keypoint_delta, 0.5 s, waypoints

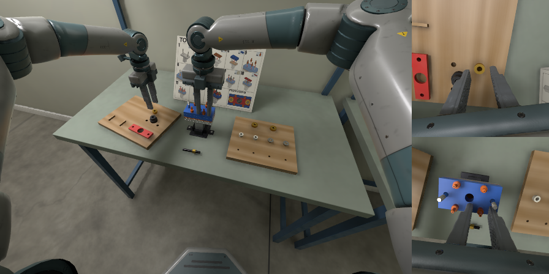R -7 413 485, 0 100 0, 96 0 -26, 30. L -245 476 613, 0 100 -1, 26 1 96, 38. Base. Head 2 49. Camera 1400, 0 76 65, 100 0 0

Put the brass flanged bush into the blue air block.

R518463497 L500500500502501505499501496
